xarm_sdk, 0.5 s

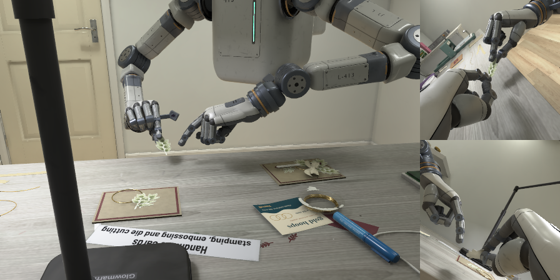R 407 -3 58, 46 79 -41, 22 34 91, 0, tips 15 39 124, 17 50 125, 7 44 67, -9 40 60, -21 40 54. L 367 113 33, 19 -25 -95, -61 73 -31, 0, tips 33 -78 95, 29 -110 122, 6 -41 64, -10 -38 59, -22 -37 55. Camera 904 551 296, -73 -60 -32, -63 78 -2
right.set_servo_cartesian([407.2, -3.4, 58.3, 113.9, -1.0, 149.1])
right.set_gripper_position(0)
right.move_thumb(15.0, 39.4, 123.9)
right.move_index(16.8, 50.3, 125.3)
right.move_middle(6.7, 43.6, 67.2)
right.move_ring(-9.4, 40.1, 59.6)
right.move_little(-21.4, 40.1, 54.2)
left.set_servo_cartesian([367.1, 112.8, 33.3, -161.7, -0.9, -140.4])
left.set_gripper_position(0)
left.move_thumb(33.0, -78.0, 94.7)
left.move_index(28.8, -109.6, 121.8)
left.move_middle(5.8, -40.6, 63.6)
left.move_ring(-9.9, -37.7, 58.7)
left.move_little(-22.0, -37.4, 54.6)

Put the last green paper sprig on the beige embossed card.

right.set_servo_cartesian([483.3, 52.3, 72.7, 130.7, -2.9, 147.9])
right.move_thumb(15.9, 46.3, 121.7)
right.move_index(18.0, 44.2, 123.3)
right.move_middle(6.7, 44.7, 64.1)
right.move_ring(-10.1, 41.8, 57.4)
right.move_little(-21.3, 40.6, 53.2)
left.set_servo_cartesian([367.0, 112.5, 33.2, -161.7, -0.9, -140.4])
left.move_thumb(33.0, -77.9, 94.7)
left.move_index(28.7, -109.3, 121.9)
left.move_ring(-9.9, -37.7, 58.6)
left.move_little(-21.7, -37.7, 55.1)
